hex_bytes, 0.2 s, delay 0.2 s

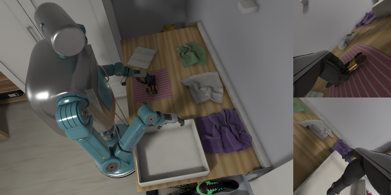R 21 963 440, 0 100 0, 98 0 18, 96, tips 15 -12 123, 21 106 124, 4 106 125. L -121 1093 832, 25 97 5, -96 26 -15, 13, tips 15 -32 124, 21 -60 125, 4 -61 125. Base. Camera 1915, -9 84 54, 99 11 0

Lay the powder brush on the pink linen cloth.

80080080080080080000080080080080080080080080080080D81584B800800800E417FF80E8008027EC80A800800800800800800
